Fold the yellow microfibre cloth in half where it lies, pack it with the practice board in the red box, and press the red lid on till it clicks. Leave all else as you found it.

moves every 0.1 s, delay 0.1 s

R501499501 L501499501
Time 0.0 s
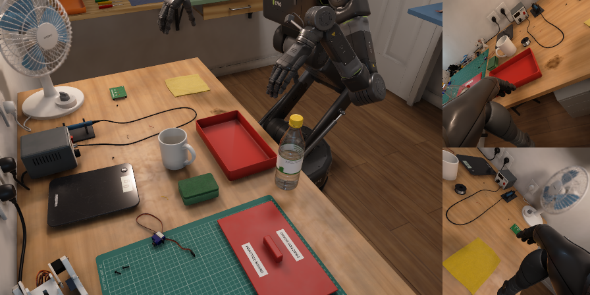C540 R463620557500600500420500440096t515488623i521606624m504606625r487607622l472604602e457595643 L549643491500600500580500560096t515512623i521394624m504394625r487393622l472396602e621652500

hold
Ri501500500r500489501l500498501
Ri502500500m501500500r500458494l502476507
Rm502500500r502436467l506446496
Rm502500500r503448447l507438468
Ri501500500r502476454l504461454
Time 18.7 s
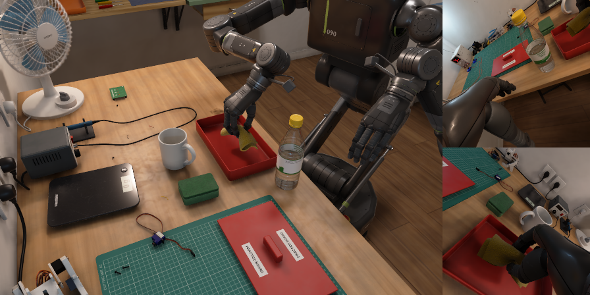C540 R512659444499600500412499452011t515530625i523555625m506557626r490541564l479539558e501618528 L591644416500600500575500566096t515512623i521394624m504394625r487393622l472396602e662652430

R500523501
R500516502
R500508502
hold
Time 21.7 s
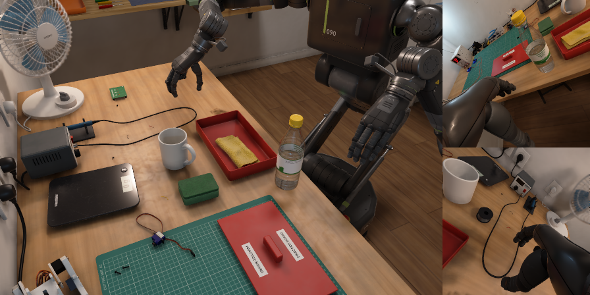C540 R466651502498600499409498458070t515504624i524590625m507589626r490541566l478539559e493604593 L591643416500600500575500566096t515512623i521394624m504394625r487393622l472396602e662652430

R449504528500501500500
R448503526500501500500
R448503524500502500500
R447504524e499497500
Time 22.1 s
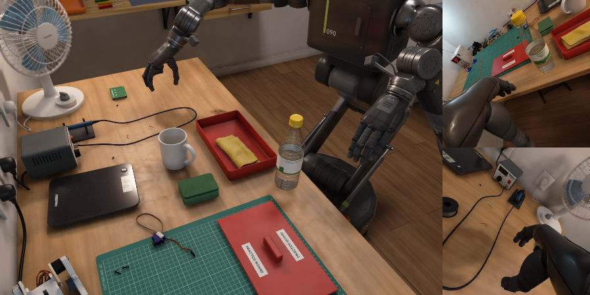C540 R445653513499600499409499460070t515504624i524590625m507589626r490541566l478539559e495603598 L591643416500600500575500566096t515512623i521394624m504394625r487393622l472396602e662652430

R448504524500501501500e498498497
R448504524500501501500e497500493
R448504523500502501500e495503486
R449504523e494503482
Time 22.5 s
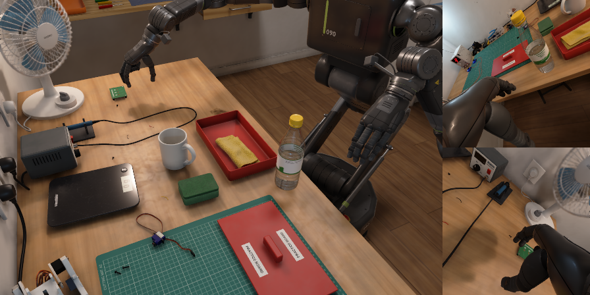C540 R423655523499600499408499461070t515504624i524590625m507589626r490541566l478539559e494603595 L590643416500600500575500566096t515512623i521394624m504394625r487393622l472396602e662652430

R451503522
R462502517500501501500
R474501511
R487500505500501501500
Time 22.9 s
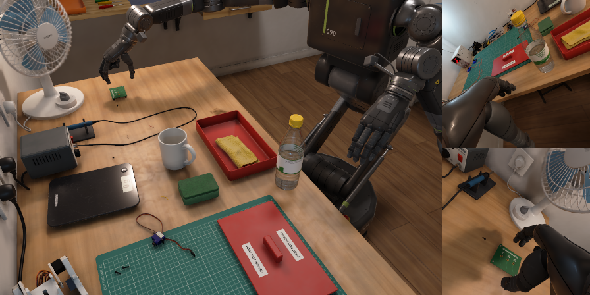C540 R405657532499600499407499463070t515504624i524590625m507589626r490541566l478539559e491604587 L590643416500600500575500566096t515512623i521394624m504394625r487393622l472396602e662652430

hold
R501498500
hold
hold
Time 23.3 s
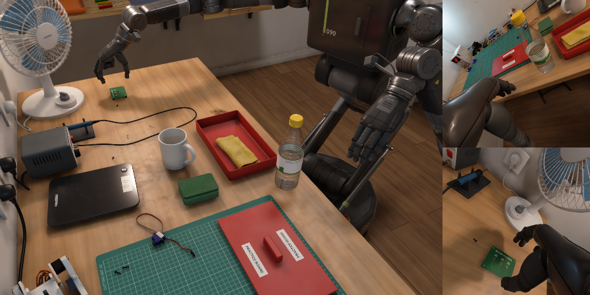C540 R402657532499600499407498463070t515504624i524590625m507589626r490541566l478539559e491605586 L590643416500600500575500566096t515512623i521394624m504394625r487393622l472396602e662652430

hold
hold
R501498499
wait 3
R502509500
R501520500
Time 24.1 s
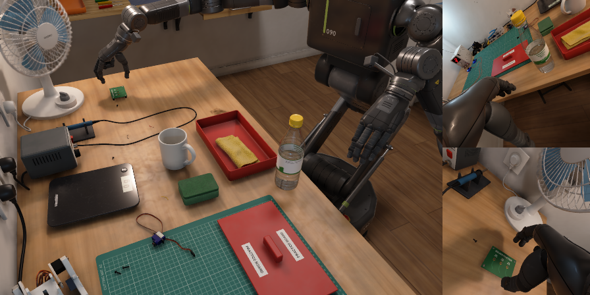C540 R402657532498600499407498463070t515504624i524590625m507589626r490541566l478539559e491605585 L590643416500600500575500566096t515512623i521394624m504394625r487393622l472396602e662652430

R501528500
R500528499
R501524500
R501516500
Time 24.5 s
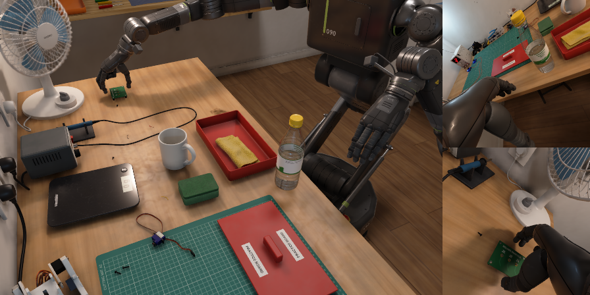C540 R402670532499600499407499463070t515504624i524590625m507589626r490541566l478539559e491610583 L590643416500600500575500566096t515512623i521394624m504394625r487393622l472396602e662652430

R501506500
hold
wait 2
Rt500506500i500494500m500494500
Rt500512500i500488500m500489500
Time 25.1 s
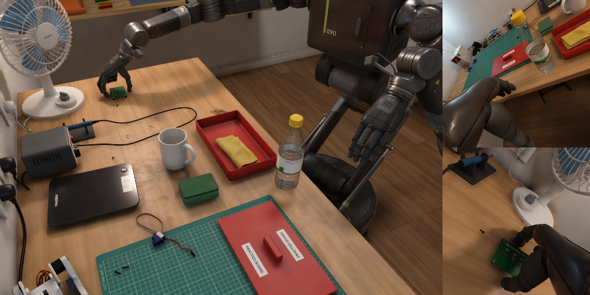C540 R402671532499600499407498463070t515504624i524589625m507589626r490541566l478539559e491611582 L591643416500600500575500566096t515512623i521394624m504394625r487393622l472396602e662652430

Rt500513500i500488500m500488500
R501501501t501506500i499499500m500499499
Rt501507500i499500500m500500499r500500498l501500498
Ri499500500m500500499r500500497
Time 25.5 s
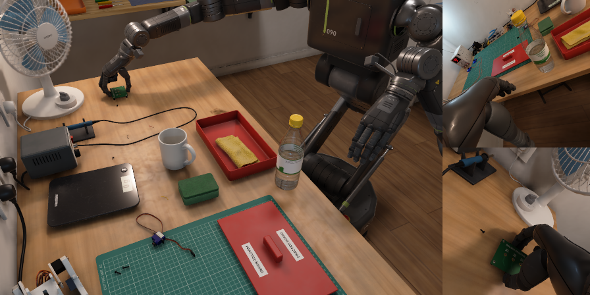C540 R403671532499600499407499463055t515510624i524580625m507580625r490541566l478539559e491611582 L591643416500600500575500566096t515512623i521394624m504394625r487393622l472396602e662652430

Rl501500497
Ri500498500r500500497
Rr500501498l500501498
Rt500506500
R500495500
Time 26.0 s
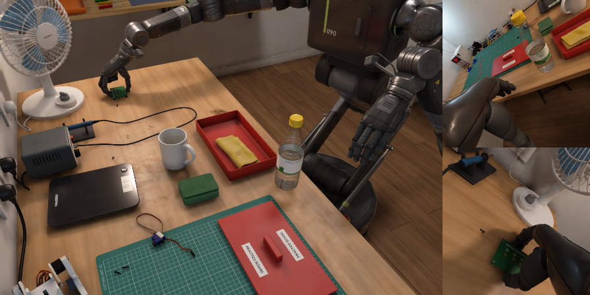C540 R403671532499600499407499463053t515511624i523579625m506580625r490541561l479540555e491611582 L591643416500600500575500566096t515512623i521394624m504394625r487393622l472396602e662652430

R501487500r500500499
R503476499i500498500m500498500
R506470499
R508470498e500486512
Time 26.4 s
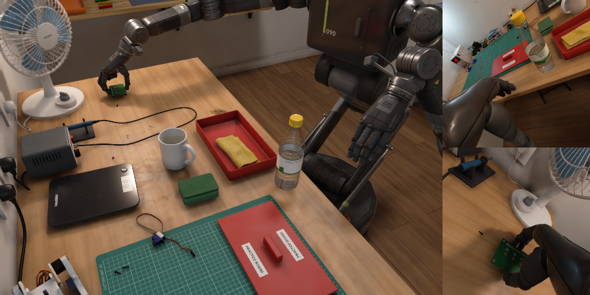C540 R403667532499600499407499463052t515513625i523580625m507580625r490541561l478540555e491609584 L590643416500600500575500566096t515512623i521394624m504394625r487393622l472396602e662652430

R508476499
R505486499
hold
hold
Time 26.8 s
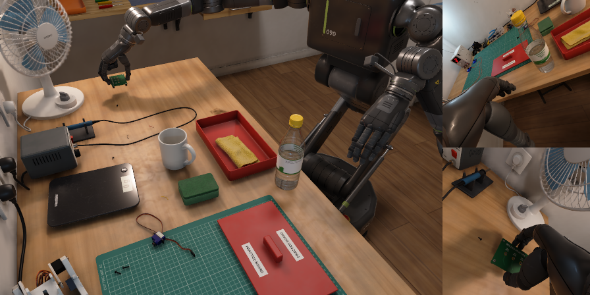C540 R405658531498600499407498463052t515513625i523580626m507580625r490541561l478540555e491605588 L590643416500600500575500566096t515512623i521394624m504394625r487393622l472396602e662653430

hold
R513497496
R527495492
R542493488
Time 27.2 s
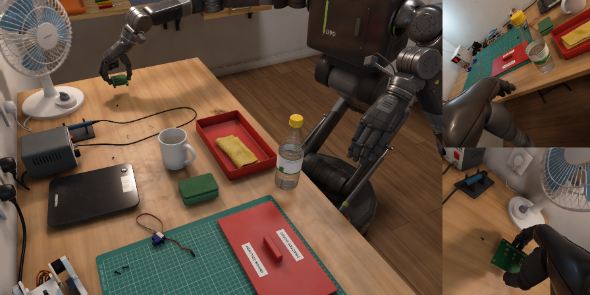C540 R410657530498600499407498463052t515513625i523580626m507580625r490541561l478540555e492604591 L590643416500600500575500566096t515512623i521394624m504394625r487393622l472396602e662653430

R550492485
R555492483
R556492483500499499500
R557491482
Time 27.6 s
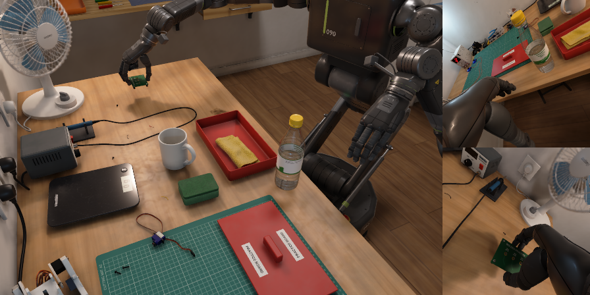C540 R431654523498600499407498463052t515513625i523580626m507580625r490541561l478540555e496603600 L591643416500600500575500566096t515512623i521394624m504394625r487393622l472396602e662653430

R558492482
R557492482e502496505
R557492482e500498501
R555492479500499500500e497500494
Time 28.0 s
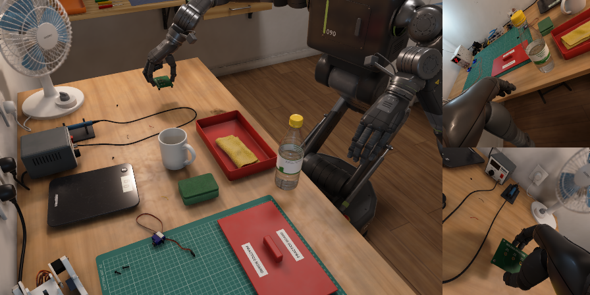C540 R454651516498600499407498463052t515513625i523580626m507580625r490541561l478540555e497602603 L591643416500600500575500566096t515512623i521394624m504394625r487393622l472396602e662652430

R554495474e493505484
R552496469500499499500e489508474
R548498465e487511464
R544500460500499499500e487513455
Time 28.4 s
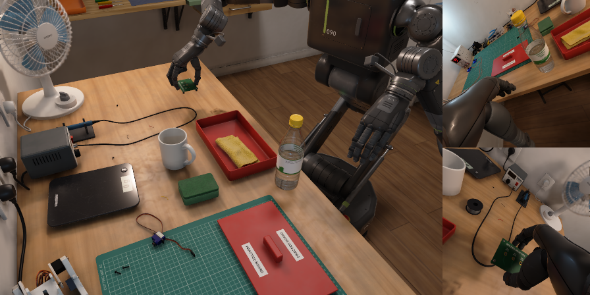C540 R475650504498600499408498462052t515513625i523580626m507580625r490541561l478540555e493605594 L591644416500600500575500566096t515512623i521394624m504394625r487393622l472396602e662653430

R540501456e488514448
R538504454501499500500e491515443
R535504453501499500500e495514441
R533506453500499500500e500513442
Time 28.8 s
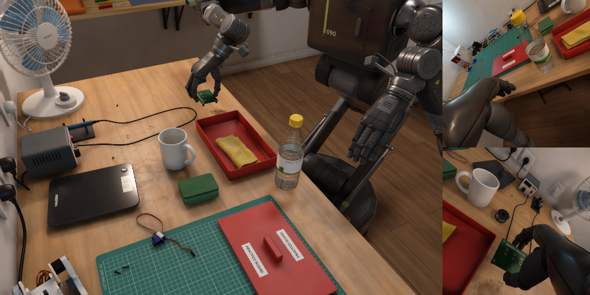C540 R491652485498600499408498461052t515513625i523580626m507580625r490541561l478540555e490610571 L591643416500600500575500566096t515512623i521394624m504394625r487393622l472396602e662652430

R530509456500499500500e503511447
R524510467
R517509477
R509506489
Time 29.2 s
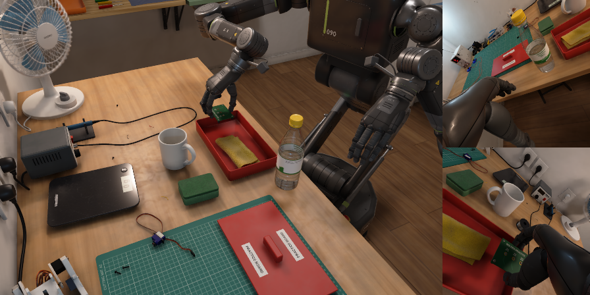C540 R501656470498600500408498460052t515513625i523580626m507580625r490541561l478540555e491615553 L591644416500600500575500566096t515512623i521394624m504394625r487393622l472396602e662652430

hold
hold
Rt501504500
hold
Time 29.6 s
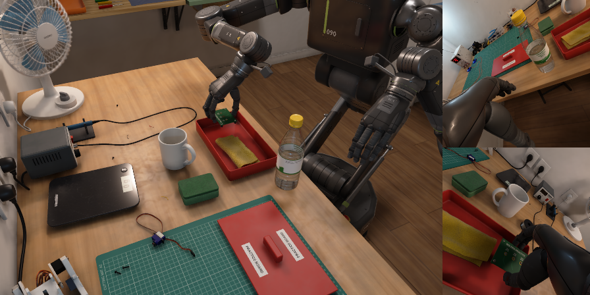C540 R501656469498600499408498460052t515513625i523580626m507580625r490541561l478540555e492615552 L591643416500600500575500566096t515512623i521394624m504394625r487393622l472396602e662652430

hold
hold
R499500502
hold
hold
